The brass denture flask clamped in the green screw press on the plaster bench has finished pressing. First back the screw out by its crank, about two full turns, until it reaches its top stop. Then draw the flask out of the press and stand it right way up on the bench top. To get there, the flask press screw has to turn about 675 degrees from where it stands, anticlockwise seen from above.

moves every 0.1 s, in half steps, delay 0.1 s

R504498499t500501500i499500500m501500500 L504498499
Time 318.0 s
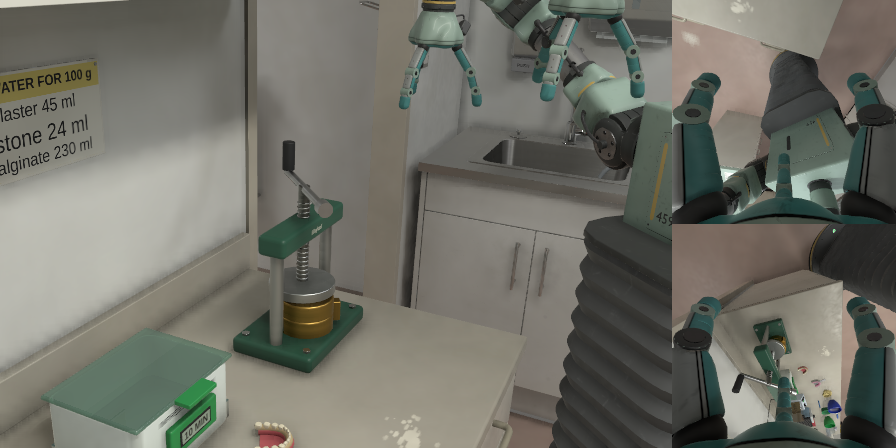C522 R546560571500600500535500406142t500418647i571541647m429541647e593520620 L585539493500600500465500594142t500582647i571459647m429459647e616501433

R505496495498496502500t500505500i496498500m504498500
R508496490495490507500
R511496482492480514500t500504500i496498500m504498500
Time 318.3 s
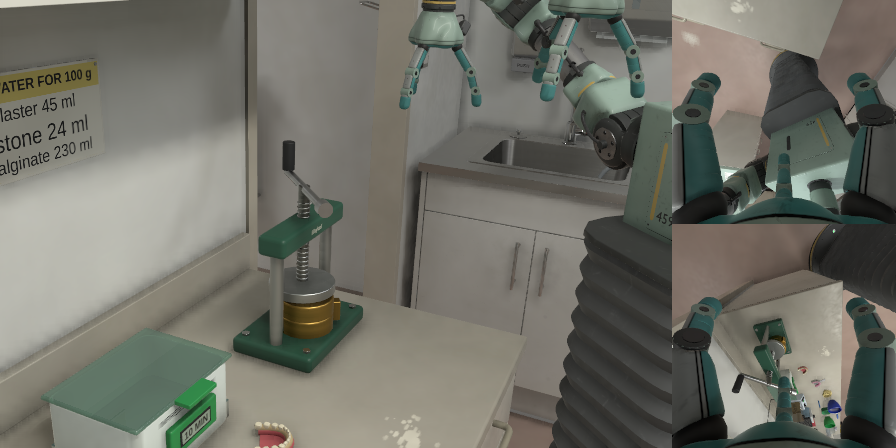C522 R546560571500600500535500406142t500420647i569540647m431540647e593520620 L585539493500600500465500594142t500582647i571459647m429459647e616501433

R515498473487470519500t500503500i497498500m503498500
R519498468486464525500t500503500i497498500m503498500
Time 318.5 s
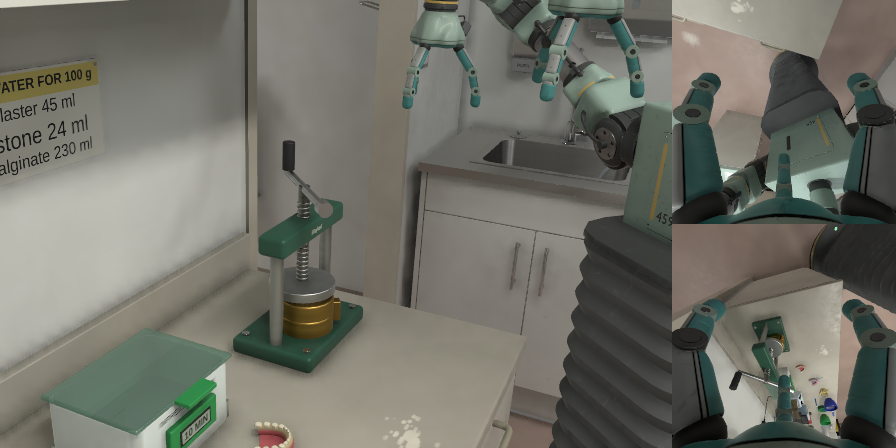C522 R546560570497600498538499408137t500423647i566538647m434538647e593521621 L585539493500600500465500594142t500582647i571459647m429459647e616501433

R520496466483460528500t500503500i497498500m503498500
R518496464483460530500t500503500i497498500m503498500
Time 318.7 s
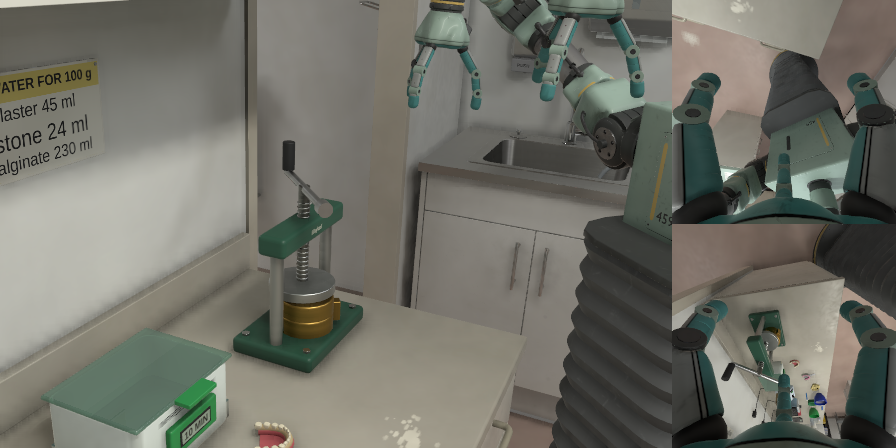C522 R547560567492600494547498412132t500426647i564537647m436537647e594524623 L585539493500600500465500594142t500582647i571459647m429459647e616501433

R518496464481460530500t500503500i497498500m503498500 L504498497
R516496465481460530500t500503500i497498500m503498500
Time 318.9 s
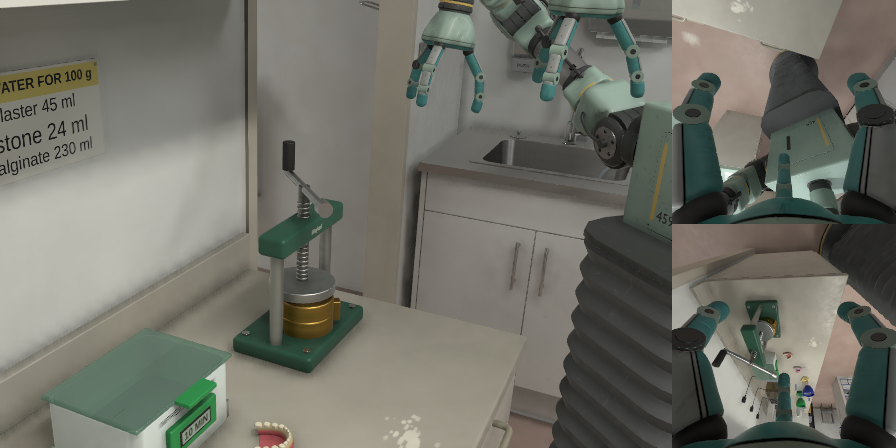C522 R548560565485598489556499417128t500428647i562536647m438536647e595527625 L585539493500600500465500594142t500582647i571459647m429459647e616501433

R516496465481460530500t500503500i497498500m503498500
R514496465481460532500t500503500i497498500m503498500
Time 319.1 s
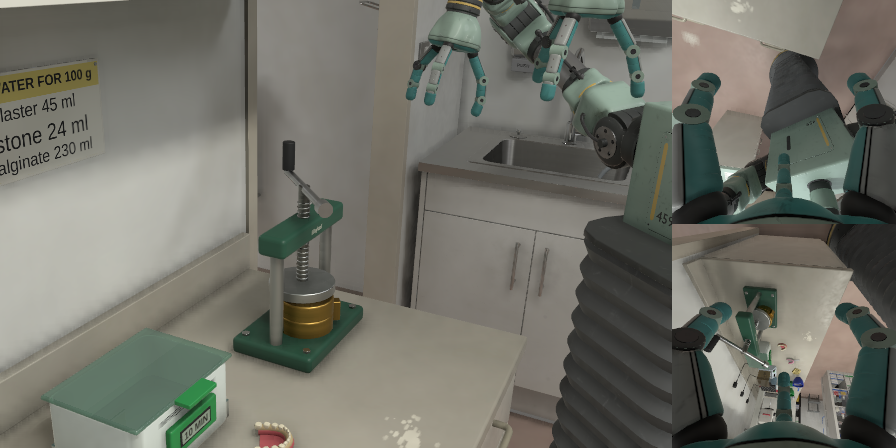C522 R549560562479596482564500423123t500430647i560535647m440535647e595530627 L585539493500600500465500594142t500582647i571459647m429459647e616501433

R514496465481460532500t500503500i497498500m503498500
R512496465481462532500t500503500i497498500m503498500
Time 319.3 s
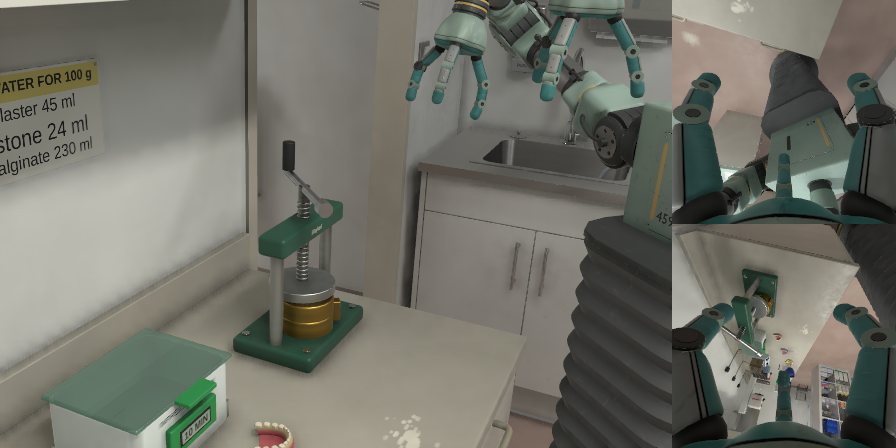C522 R550559559474593475572501431119t500432647i558534647m442534647e595534630 L585539493500600500465500594142t500582647i571459647m429459647e616501433

R512496465481462532500t500503500i497498500m503498500
R510496466480464534500t500503500i497498500m503498500
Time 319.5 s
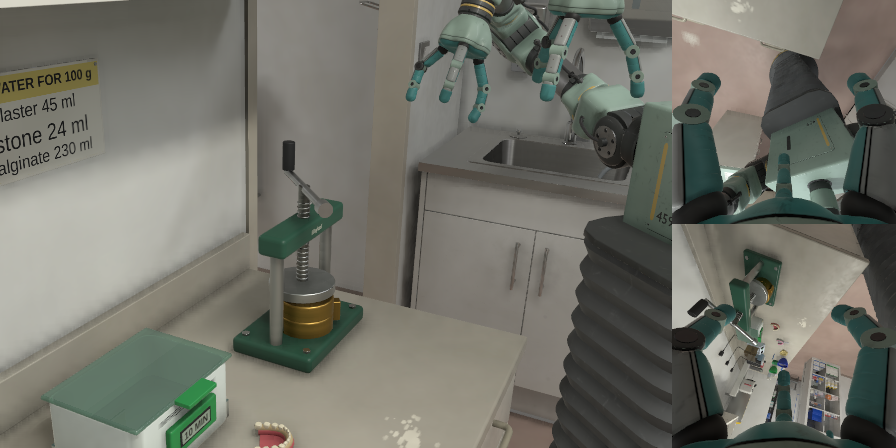C522 R550559556469589468579505438115t500434647i557532647m443532647e596538632 L585539493500600500465500594142t500582647i571459647m429459647e616501433

R508496466480464534500t500503500i497498500m503498500
R506496468480464536500t500503500i497498500m503498500
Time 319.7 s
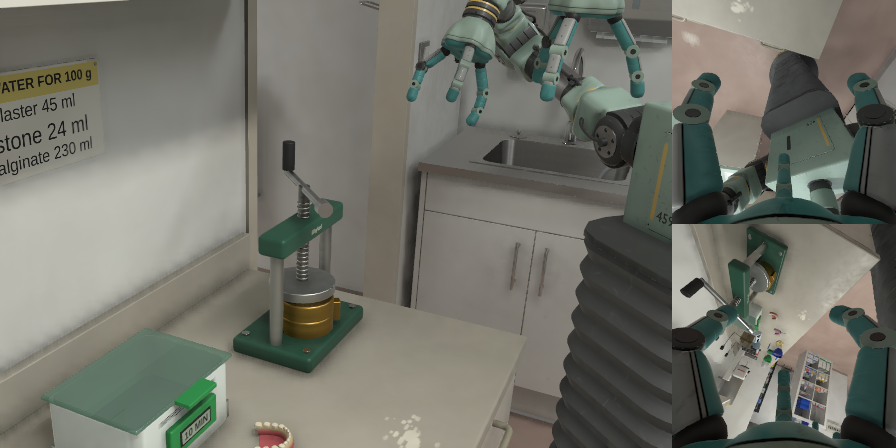C522 R551559554465585460584509446111t500436647i555531647m445531647e596542633 L585539493500600500465500594142t500582647i571459647m429459647e616501433

R504496469480466536500t500503500i497498500m503498500
R502496469478466537500t500503500i497498500m503498500
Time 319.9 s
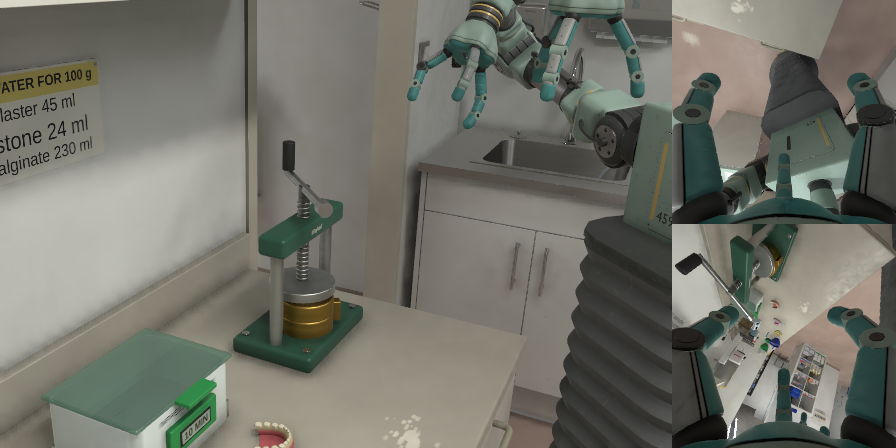C522 R551559551462579453587514454107t500437647i553530647m447530647e596547635 L585539493500600500465500594142t500582647i571459647m429459647e616501433

R502496469478468537500t500503500i496498500m504498500
R500496467476468537500t500503500
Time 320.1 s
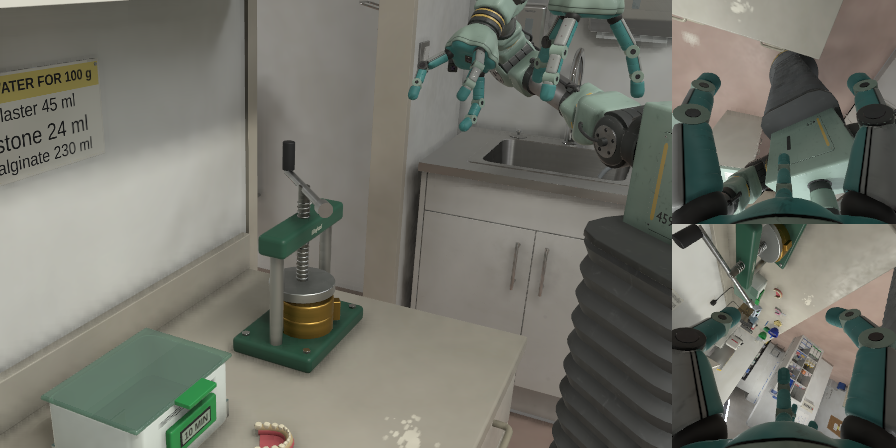C522 R551559549459573445590521461103t500439647i551529647m449529647e596552637 L585539493500600500465500594142t500582647i571459647m429459647e616501433

R497496470477470539500t500503500i496498500m504498500
R495496470477470539500t500503500i496498500m504498500
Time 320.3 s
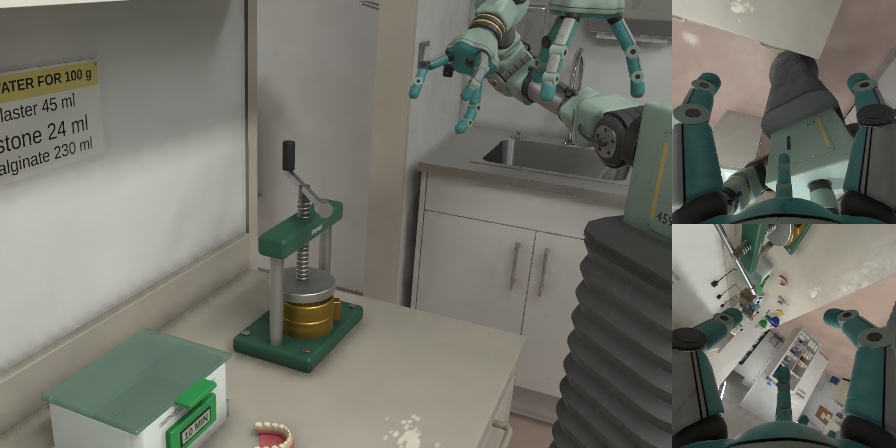C522 R550558546458565437590527467099t500441647i549528647m451528647e597557638 L585539493500600500465500594142t500582647i571459647m429459647e616501433

R491494471477472539500t500503500i496498500m504498500
R489494472475474539500t500503500i496498500m504498500
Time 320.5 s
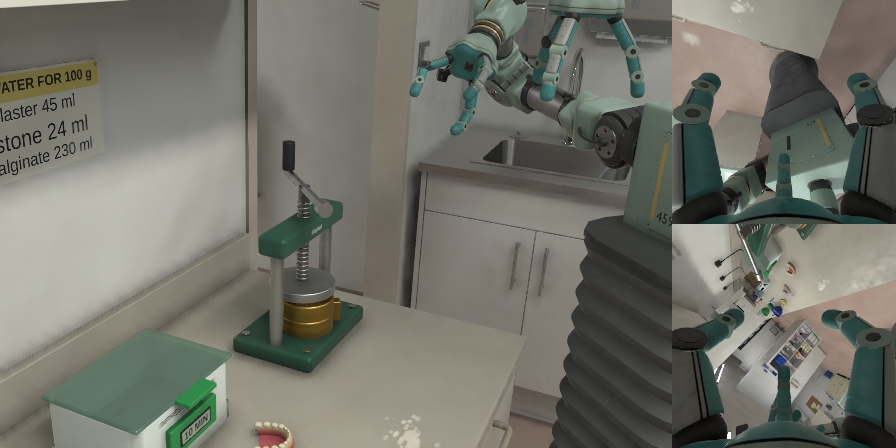C522 R550558544457557430590534472095t500443647i547527647m453527647e597563639 L585539493500600500465500594142t500582647i571459647m429459647e616501433

R485494472475476541500t500503500i496498500m504498500
R481494473473478542500t500503500i496498500m504498500
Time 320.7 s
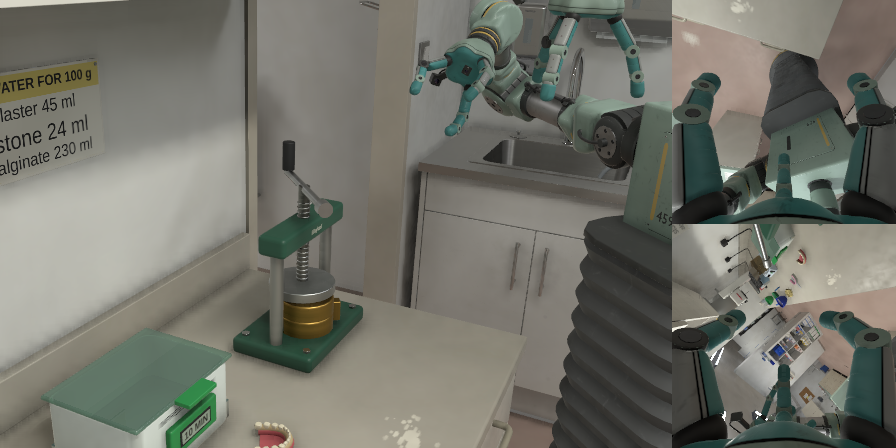C522 R549557541457548424588542476090t500445647i545526647m455526647e597568639 L585539493500600500465500594142t500582647i571459647m429459647e616501433

R477494474473480544500t500504500i496498500m504498500e510556500
R471492477473482544500t500504500i496498500m504498500
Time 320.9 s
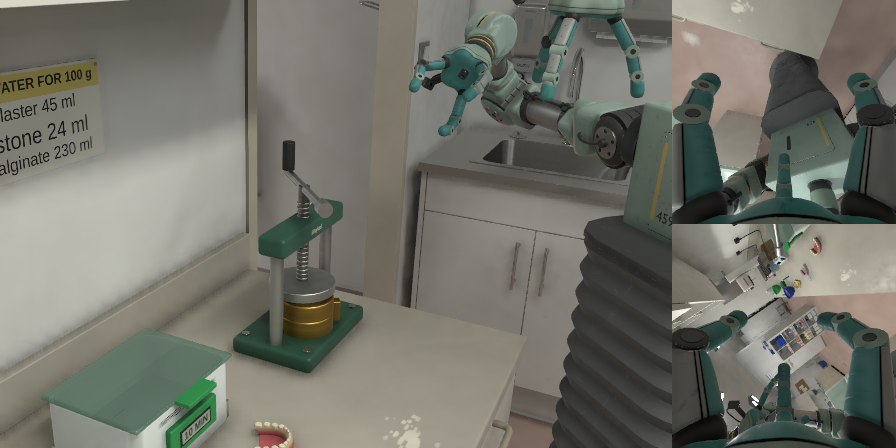C522 R547557539457538418584550479085t500447647i543525647m457525647e598573639 L585539493500600500465500594142t500582647i571459647m429459647e616501433

R467492478473484544500t500504500i496497500m504497500
R460492481471488544500t500505500i496497500m504497500
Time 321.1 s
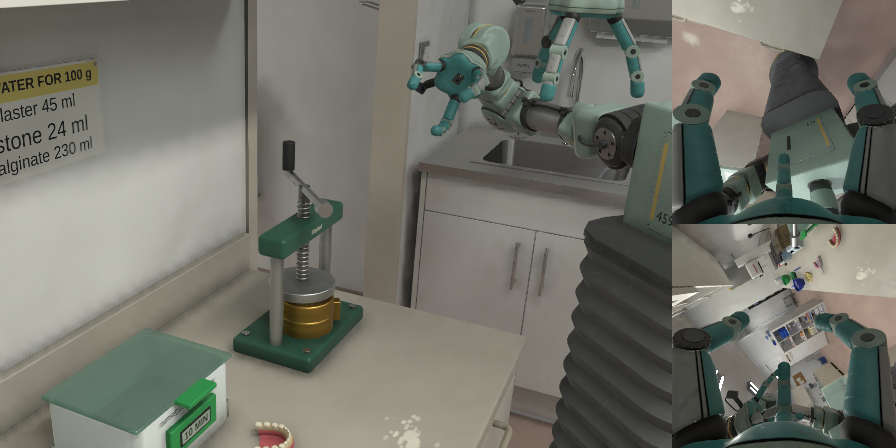C522 R545556537458527413579557479080t500449647i540524647m460524647e598577640 L585539493500600500465500594142t500582647i571459647m429459647e616501433

R454492482471492544500t500505500i496497500m504497500
R446490483472496546500t500505500i495497500m505497500
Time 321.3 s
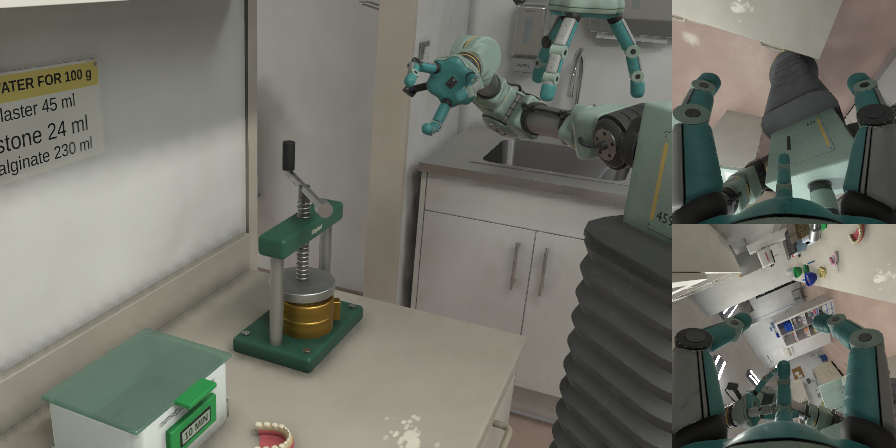C522 R542556535459516410573565478075t500452647i538522647m462522647e599580640 L585539493500600500465500594142t500582647i571459647m429459647e616501433

R437490487472502546500t500505500i495498500m505498500
R428490493473510544500t500505500i495497500m505498500
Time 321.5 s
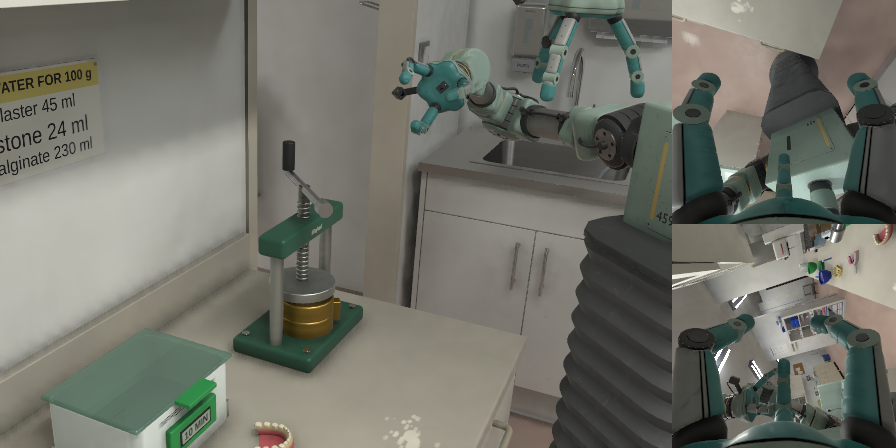C522 R538555534460505409566571475069t500455647i536520647m464520647e599582639 L585539493500600500465500594142t500582647i571459647m429459647e616501433

R418492499475518541500t500505500i495497500m505497500
R411492504479526540500t500506500i495497500m505497500
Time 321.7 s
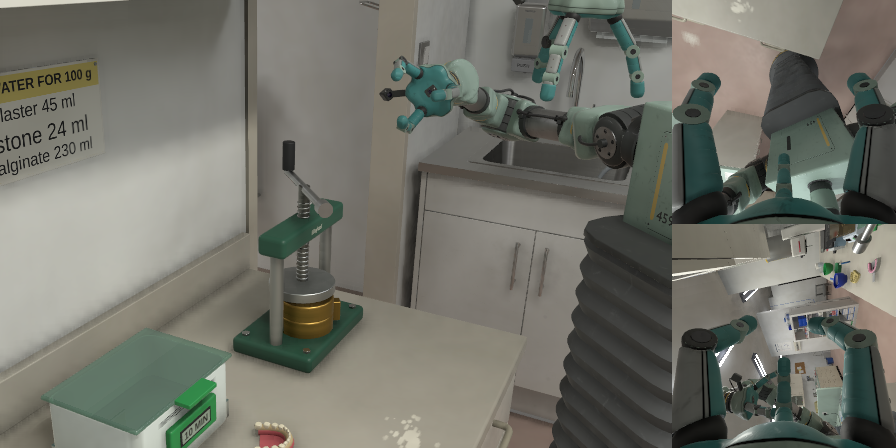C522 R533554533459493409557576469062t500458647i533519647m467519647e597582639 L585539493500600500465500594142t500582647i571459647m429459647e616501433

R405494505484532537500t500506500i495497500m505497500
R408496507490534532500t500506500i495497500m505497500
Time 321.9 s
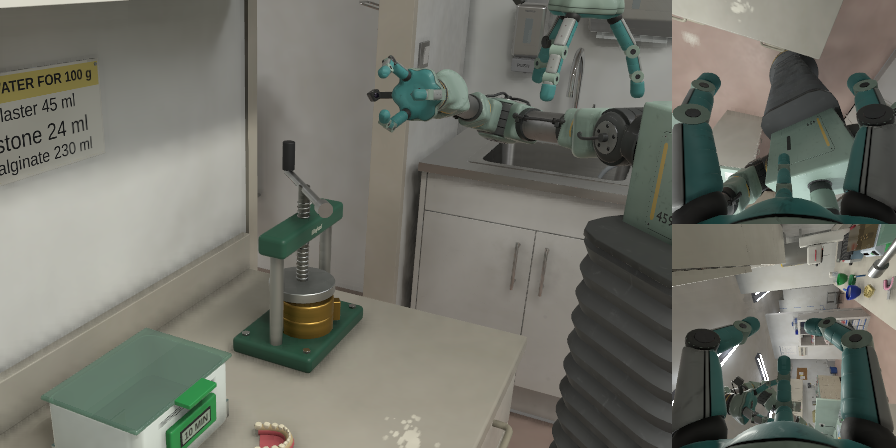C522 R526553534455483412547579461056t500462647i530517647m470517647e594585637 L585539493500600500465500594142t500582647i571459647m429459647e616501433

R414498508495534527500t500506500i495497500m505497500
R425498510500534520500t500506500i495497500m505497500
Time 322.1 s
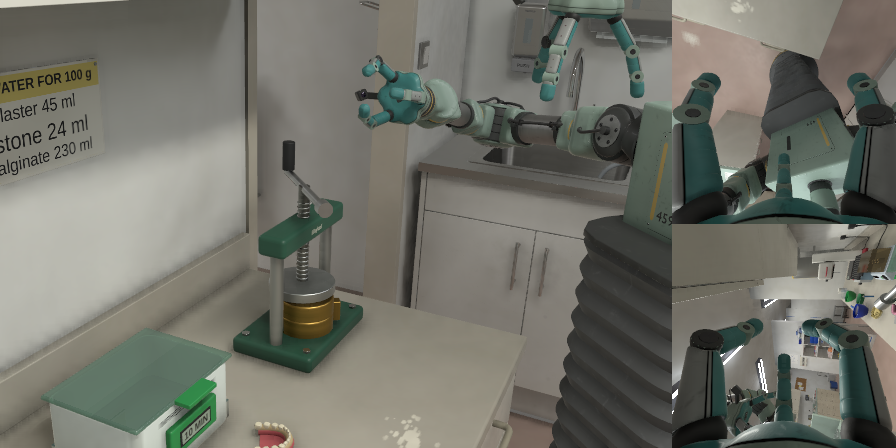C522 R518552534450476417535582455048t500465647i527515647m473516647e591586635 L585539493500600500465500594142t500582647i571459647m429459647e616501433

R429500511503534518500t500506500i495497500m505497500
R428502515506536513500t500506500i495497500m505497500
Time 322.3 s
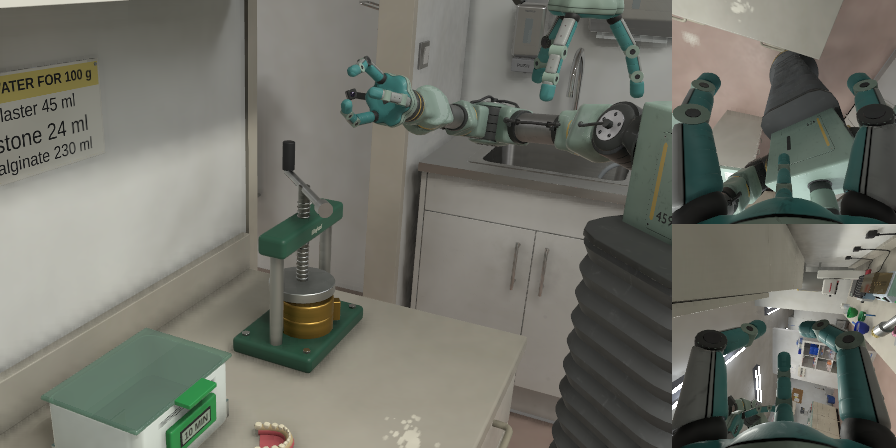C522 R511552535445471422526583451041t500469647i524514647m476514647e588584634 L585539493500600500465500594142t500582647i571459647m429459647e616501433

R424506518512540510500t500506500i495497500m505497500
R420508519518542507500t500506500i495497500m505497500
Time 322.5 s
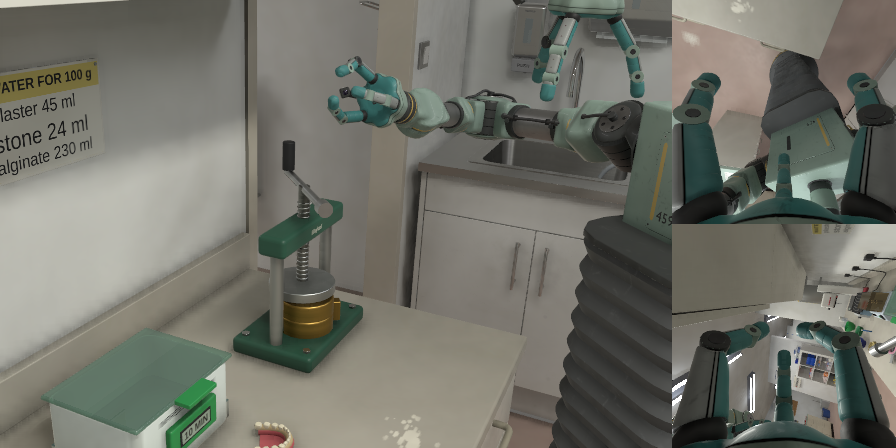C522 R506552536439470427518585450034t500473647i521512647m479512647e586581633 L585539493500600500465500594142t500582647i571459647m429459647e616501433

R420512517523546504500t500506500i494497500m505497500
R422514516529544501500t500506500i494497500m505497500
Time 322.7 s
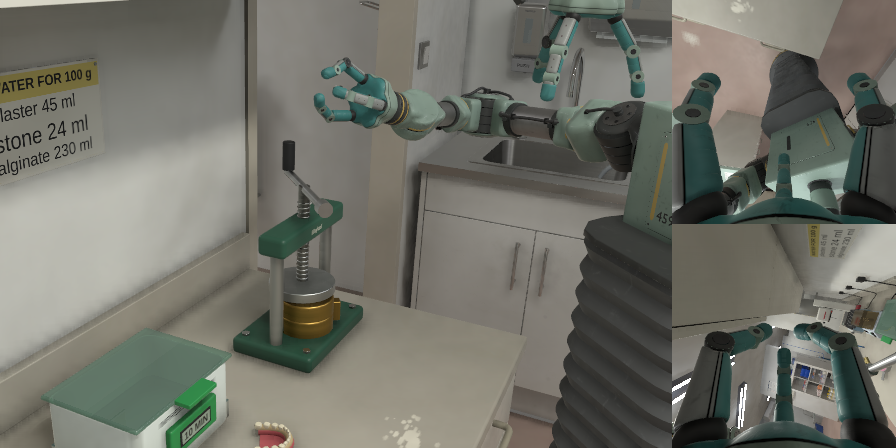C522 R499553538433470432511587451027t500477647i518510647m482511647e583579631 L585539493500600500465500594142t500582647i571459647m429459647e616501433

R425518514532544498500t500506499i494497499m506497499
R431520513537540493500t500506499i494497499m506497499
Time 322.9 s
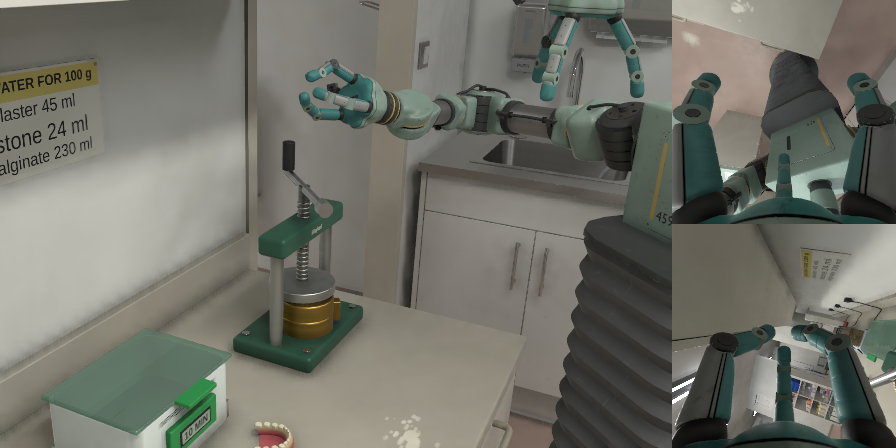C522 R492554540425474439505590456020t500481647i515508647m485509647e581577630 L585539493500600500465500594142t500582647i571459647m429459647e616501433

R437524512539536489500t500505500i495497500m505497500
R445526508542532484500t500504500i496497500m504497500
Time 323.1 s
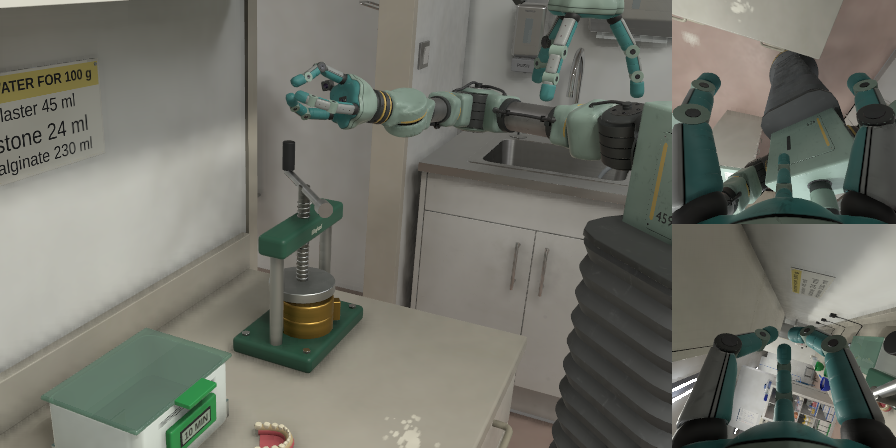C522 R486556541419479446501593463012t500485646i511507647m488507647e578576628 L585539493500600500465500594142t500582647i571459647m429459647e616501433

R450530505543526480500t500504500i496497500m504497500
R458532502544520476500t500505500i495497500m505497500
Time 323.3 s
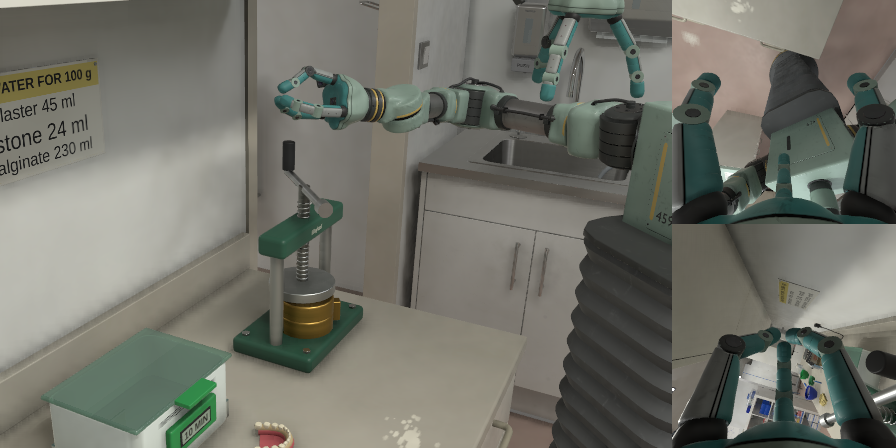C522 R481558542413487452501596473006t500487647i509505647m491505647e575573626 L585539493500600500465500594142t500582647i571459647m429459647e616501433

R463534499544516474500m505497500
R473534495542510472500t500505500
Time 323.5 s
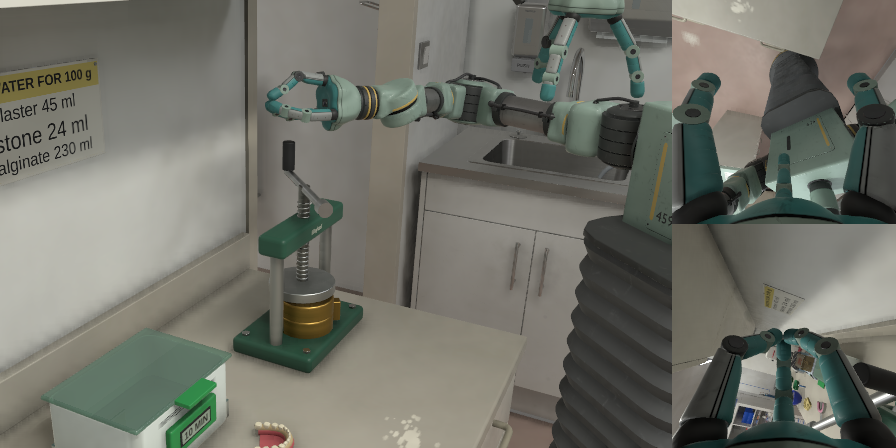C522 R477561543410498456505599484002t500490646i507503647m493504647e573570624 L585539493500600500465500594142t500582647i571459647m429459647e616501433

R480534493539506470500t500502499i496498498m503499498
R486530492531502472500t500505498i492496496m508496496
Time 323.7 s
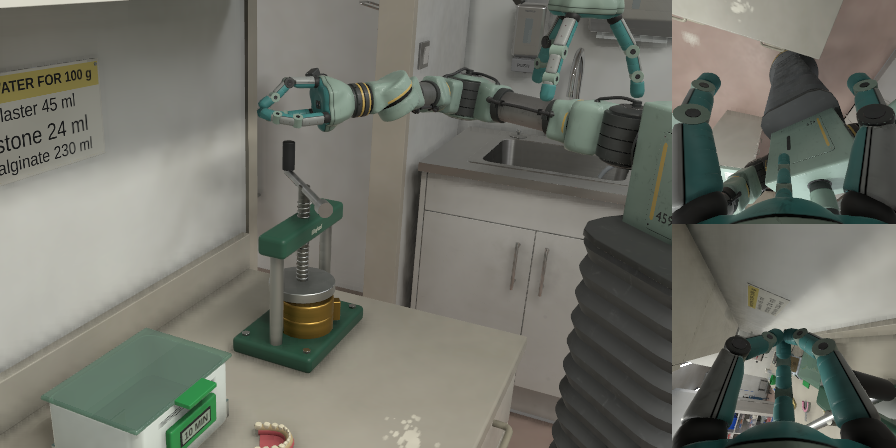C522 R474564543409509460512599495000t500491647i507503648m493503648e571568622 L585539493500600500465500594142t500582647i571459647m429459647e616501433

R493524493526500477500
R497516494517500483500t500505498
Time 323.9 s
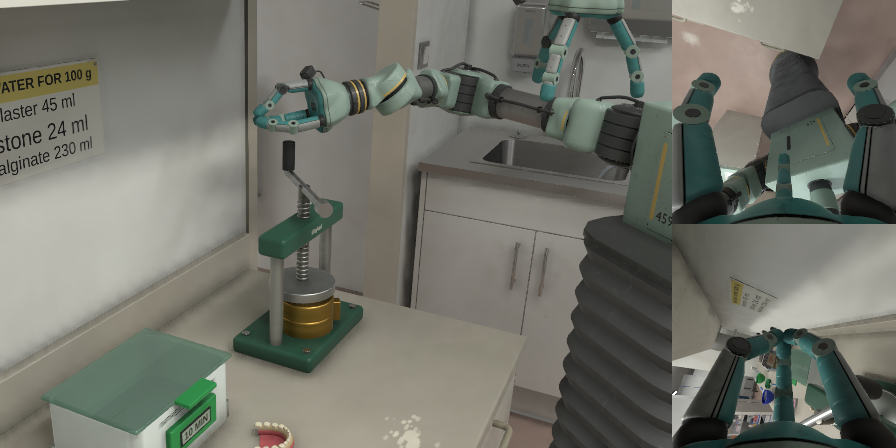C522 R473567542410520462520598504000t500491647i506503648m493503648e569565620 L585539493500600500465500594142t500582647i571459647m429459647e616501433

R501508496
hold
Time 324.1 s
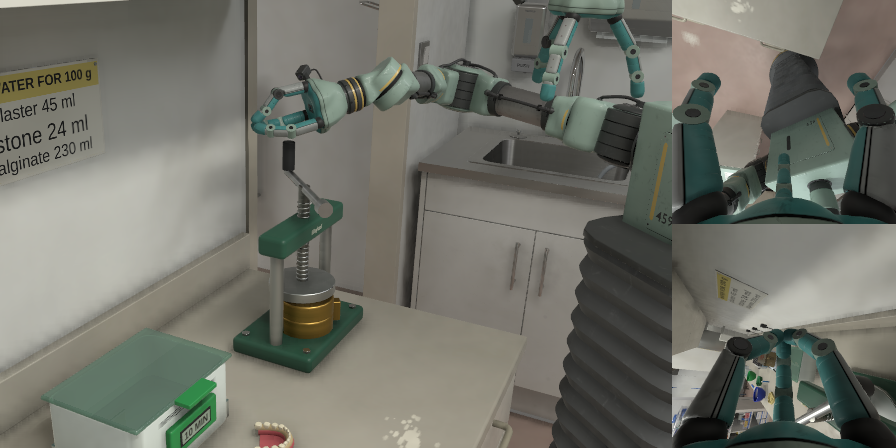C522 R472569542411527463525596509000t500492647i506503648m494503648e568563619 L585539493500600500465500594142t500582647i571459647m429459647e616501433

hold
Ri493496496m507496496
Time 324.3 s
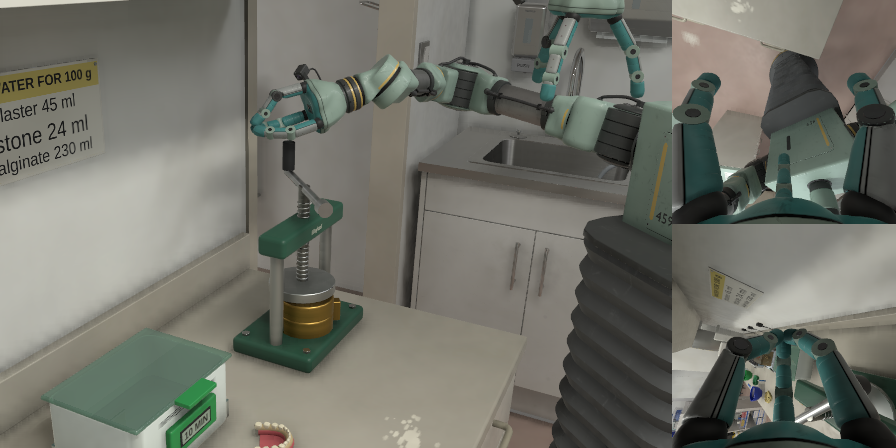C522 R472570542411529464527596511000t500492647i506503648m494503648e568562618 L585539493500600500465500594142t500582647i571459647m429459647e616501433

hold
Rm506496496
Ri494496496
hold
R508494497
R508492497
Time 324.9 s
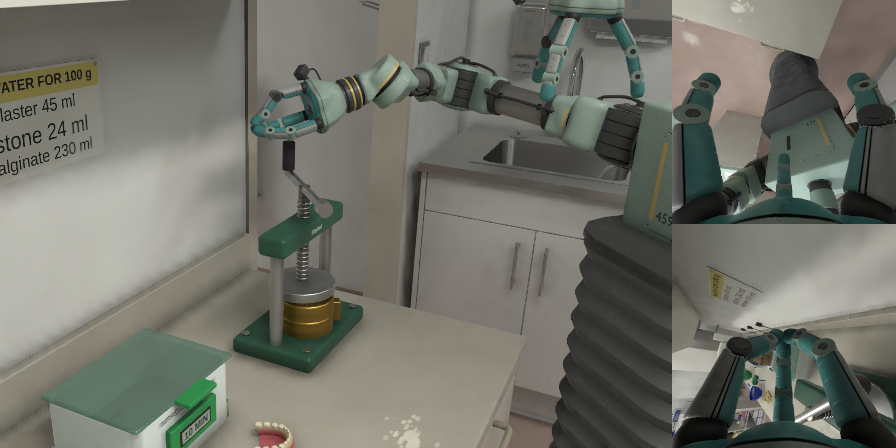C522 R472570542411529464527596511000t500492647i506503648m494503648e567562618 L585539493500600500465500594142t500582647i571459647m429459647e616501433

hold
hold
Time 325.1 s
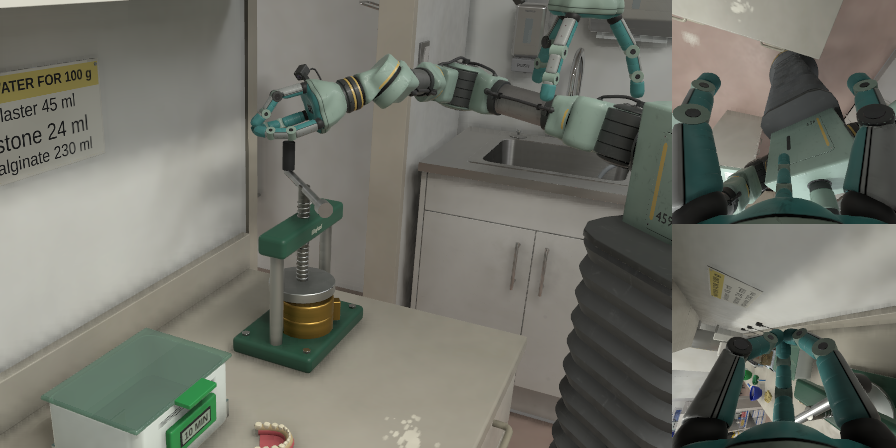C522 R472570542411529464527596511000t500492647i506503648m494503648e567562618 L585539493500600500465500594142t500582647i571459647m429459647e616501433

hold
hold
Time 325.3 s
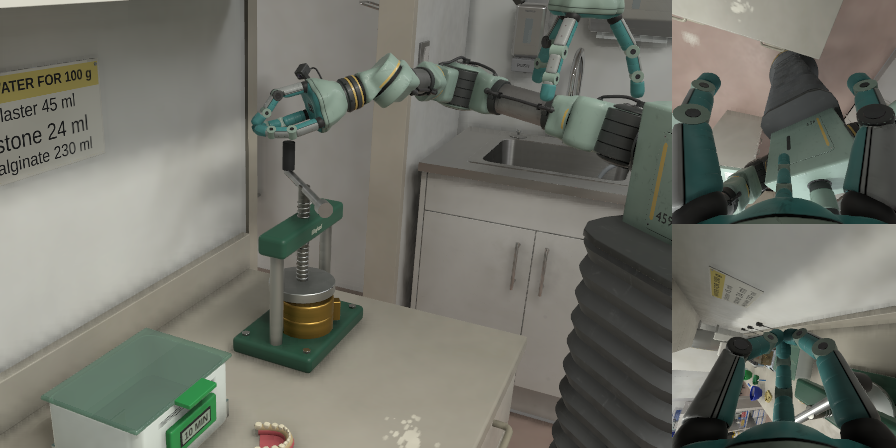C522 R473570542411529464527596511000t500492647i506503648m494503648e567562618 L585539493500600500465500594142t500582647i571459647m429459647e616501433

R503514508t500504497
R503532516
R501550518t500504498
